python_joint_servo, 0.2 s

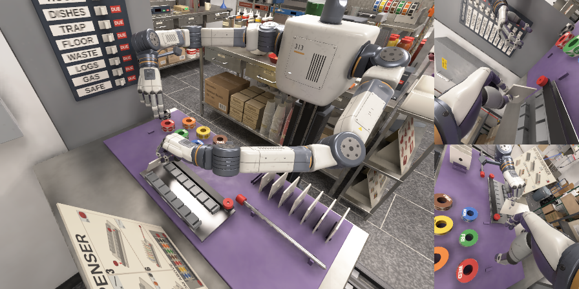R joints 81 58 -72 85 104 -68 -34, 603 -289 164, 0 0 -100, 53 85 0, 72, tips 15 3 124, 23 90 125, 7 90 126, -10 40 66, -21 39 60. L joints 61 8 -57 55 113 -35 -82, 710 -116 112, 42 -55 -73, -5 79 -62, 0, tips 15 -39 124, 16 -53 126, 7 -45 63, -10 -42 57, -22 -42 51. Torso joints 715. Base. Camera 930 323 568, -55 -53 -65, -71 70 4
right.servo_j([1.406, 1.009, -1.256, 1.478, 1.814, -1.189, -0.601])
right.gripper.move(0.072)
right.move_thumb(0.015, 0.003, 0.124)
right.move_index(0.023, 0.090, 0.125)
right.move_middle(0.007, 0.090, 0.126)
right.move_ring(-0.010, 0.040, 0.066)
right.move_little(-0.021, 0.039, 0.060)
left.servo_j([1.071, 0.147, -0.996, 0.968, 1.969, -0.612, -1.430])
left.gripper.move(0.000)
left.move_thumb(0.015, -0.039, 0.124)
left.move_index(0.016, -0.053, 0.126)
left.move_middle(0.007, -0.045, 0.063)
left.move_ring(-0.010, -0.042, 0.057)
left.move_little(-0.022, -0.042, 0.051)
torso.move(0.715)
base.move(0.000, 0.000, 0.000)

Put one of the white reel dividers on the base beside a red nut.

right.servo_j([1.405, 1.009, -1.256, 1.478, 1.815, -1.189, -0.603])
right.gripper.move(0.071)
right.move_ring(-0.010, 0.041, 0.065)
left.servo_j([1.063, 0.133, -0.987, 0.948, 1.970, -0.611, -1.455])
left.move_thumb(0.017, -0.050, 0.121)
left.move_index(0.018, -0.043, 0.122)
left.move_ring(-0.010, -0.042, 0.056)
left.move_little(-0.021, -0.041, 0.051)
